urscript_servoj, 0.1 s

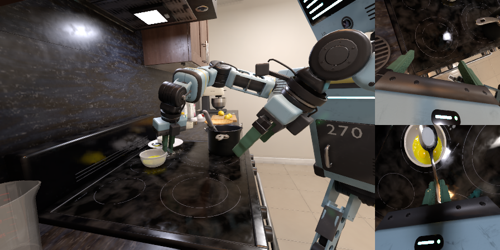R joints -38 140 48 79 -82 83 116, 580 -410 100, 1 -34 -94, -100 -7 2, 13. L joints 103 17 -62 95 -97 75 -1, 515 -70 184, 15 -63 -76, -97 -25 1, 110. Torso joints 438. Camera 831 193 304, -48 -86 -19, -86 50 -5
servoj([-0.6692, 2.4425, 0.8390, 1.3759, -1.4254, 1.4520, 2.0304]) # right
rq_move(225) # right
servoj([1.7968, 0.2884, -1.0840, 1.6564, -1.6926, 1.3073, -0.0210]) # left
rq_move(1) # left
set_torso([0.438])

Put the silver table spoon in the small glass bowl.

servoj([-0.6741, 2.4495, 0.8541, 1.3683, -1.4307, 1.4448, 1.9969]) # right
rq_move(255) # right
servoj([1.7991, 0.2880, -1.0831, 1.6575, -1.6923, 1.3084, -0.0194]) # left
